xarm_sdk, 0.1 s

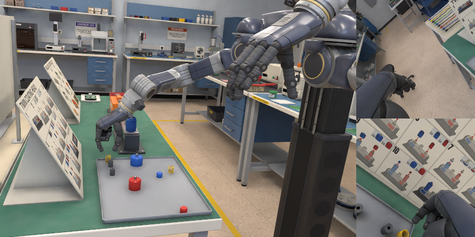R 574 -177 919, 0 0 -100, 100 0 0, 15, tips 15 26 124, 15 68 126, 6 44 74, -10 40 66, -22 39 59. L 361 381 1226, 0 0 -100, -100 0 0, 96, tips 15 12 123, 21 -106 124, 4 -106 125, -13 -107 122, -28 -104 102. Base. Camera 664 867 1314, -29 -92 -26, -96 28 8
right.set_servo_cartesian([574.2, -176.9, 918.7, -179.8, 0.1, 89.9])
right.set_gripper_position(135)
right.move_thumb(15.0, 25.6, 124.2)
right.move_index(14.9, 68.0, 125.8)
right.move_middle(6.3, 43.6, 74.5)
right.move_ring(-9.7, 40.2, 65.9)
right.move_little(-21.6, 38.9, 59.3)
left.set_servo_cartesian([361.5, 380.8, 1226.0, 179.8, 0.1, -90.2])
left.set_gripper_position(850)
left.move_thumb(15.1, 12.0, 123.1)
left.move_index(21.1, -105.7, 124.2)
left.move_middle(4.0, -106.2, 125.3)
left.move_ring(-12.5, -106.9, 121.5)
left.move_little(-28.1, -104.4, 102.2)
base.move(0.0, 0.0, 0.0)

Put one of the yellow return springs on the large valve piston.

right.set_servo_cartesian([573.5, -177.8, 908.1, -179.8, 0.1, 89.9])
right.set_gripper_position(141)
right.move_thumb(15.1, 25.4, 124.3)
right.move_index(15.1, 67.6, 125.4)
right.move_middle(6.2, 43.5, 74.5)
right.move_ring(-9.7, 40.2, 65.7)
right.move_little(-21.3, 39.3, 59.0)
left.set_servo_cartesian([361.5, 380.7, 1226.0, 179.8, 0.2, -90.3])
